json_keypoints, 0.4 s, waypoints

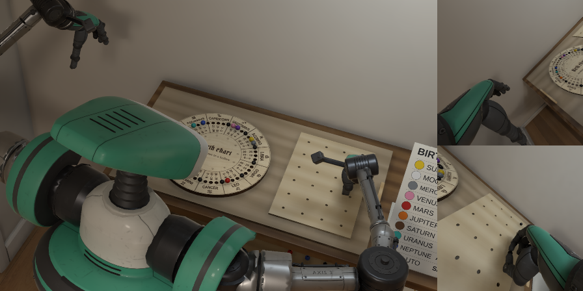R 608 -270 43, 1 1 -100, 96 26 1, 0, tips 17 34 106, 19 56 108, 7 43 67, -9 41 60, -21 40 55. L 431 397 287, 0 1 -100, -100 0 0, 96, tips 15 12 123, 21 -106 124, 4 -106 125, -13 -107 122, -28 -104 102. Base. Camera -614 -561 1414, 61 33 -72, 53 -85 5
{"right": {"points": [607.6, -270.7, 162.7, 598.6, -272.4, 42.6, 618.3, -267.0, 42.8], "thumb": [17.5, 34.4, 106.1], "index": [18.6, 56.0, 107.9], "middle": [6.7, 43.5, 67.0], "ring": [-9.5, 40.9, 60.0], "little": [-21.4, 40.1, 54.7]}, "left": {"points": [431.2, 396.0, 406.7, 373.3, 396.9, 286.7, 489.3, 396.7, 286.8], "thumb": [15.1, 12.0, 123.1], "index": [21.1, -105.7, 124.2], "middle": [4.0, -106.2, 125.3], "ring": [-12.5, -106.9, 121.6], "little": [-28.1, -104.4, 102.2]}, "base": [0.0, 0.0, 0.000]}

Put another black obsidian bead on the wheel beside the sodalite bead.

{"right": {"points": [611.6, -177.8, 168.0, 602.2, -180.4, 48.0, 620.8, -173.1, 48.0], "thumb": [17.5, 36.7, 105.1], "index": [19.4, 53.7, 106.2], "middle": [6.6, 44.4, 65.9], "ring": [-10.5, 41.3, 59.5], "little": [-21.3, 40.5, 54.3]}, "left": {"points": [431.3, 396.5, 406.3, 373.4, 397.3, 286.3, 489.4, 397.1, 286.3]}, "base": [0.1, -0.2, 0.000]}
